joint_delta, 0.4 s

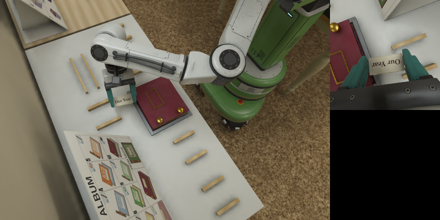R joints -43 74 84 86 -49 -104 63, 881 75 89, 14 42 -90, 98 -19 6, 69. Torso joints 395. Base. Camera 966 440 773, -26 -34 -90, -87 50 6

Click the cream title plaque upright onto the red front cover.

R486558573494359487310488 B500500500
